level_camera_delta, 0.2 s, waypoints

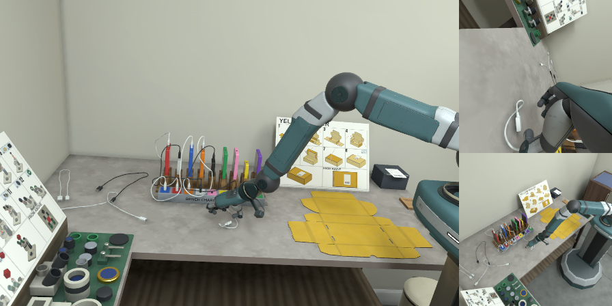R 47 680 1142, -1 90 43, -99 -6 9, 33, tips 15 14 109, 15 80 110, 6 43 74. Base. Camera 707, 4 37 93, 100 -10 0

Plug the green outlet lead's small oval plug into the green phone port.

R506495503488513503496t501505497i501494497m500500501 B500500500
